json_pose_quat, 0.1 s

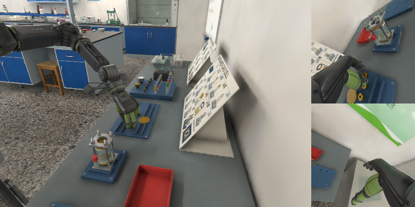R 502 -147 422, 0 0 -100, 100 0 0, 96, tips 15 -12 123, 21 106 124, 4 106 125, -13 107 122, -28 104 102. L 431 433 41, 12 5 -99, -90 43 -8, 10, tips 16 -34 124, 23 -60 125, 6 -58 125, -10 -43 56, -22 -42 51. Base. Camera 787 -55 467, -38 79 -48, 90 44 1
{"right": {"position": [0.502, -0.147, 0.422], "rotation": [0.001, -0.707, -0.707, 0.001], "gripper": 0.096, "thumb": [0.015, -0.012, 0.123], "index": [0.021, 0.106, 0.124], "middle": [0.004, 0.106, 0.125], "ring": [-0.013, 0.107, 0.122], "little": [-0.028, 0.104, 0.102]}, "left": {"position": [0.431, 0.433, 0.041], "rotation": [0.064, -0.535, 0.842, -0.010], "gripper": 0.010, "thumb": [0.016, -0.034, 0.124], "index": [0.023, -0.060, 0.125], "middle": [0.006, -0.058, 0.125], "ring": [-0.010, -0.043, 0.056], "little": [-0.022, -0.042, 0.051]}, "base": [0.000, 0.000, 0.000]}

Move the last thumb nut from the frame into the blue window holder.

{"right": {"position": [0.502, -0.147, 0.423], "rotation": [0.002, -0.707, -0.707, 0.001]}, "left": {"position": [0.431, 0.434, 0.028], "rotation": [0.065, -0.473, 0.879, -0.014], "gripper": 0.000, "thumb": [0.016, -0.043, 0.121], "index": [0.022, -0.055, 0.123], "middle": [0.006, -0.055, 0.123], "ring": [-0.011, -0.042, 0.056]}}
